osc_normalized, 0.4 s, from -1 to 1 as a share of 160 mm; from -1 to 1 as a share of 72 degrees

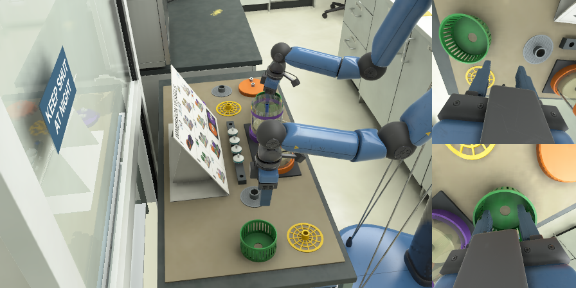R 496 -421 52, 18 -8 -98, -42 -91 0, 50. L 619 153 133, 5 -4 -100, -9 -99 3, 50. Base. Camera 796 976 1026, -5 -77 -64, -99 10 -5

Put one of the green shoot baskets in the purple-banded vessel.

[0.002, 0.000, -0.047, 0.000, 0.000, 0.000, -0.42, 0.000, 0.000, 0.000, 0.000, 0.000, 0.000, -0.05, 0.000, 0.000, 0.000]
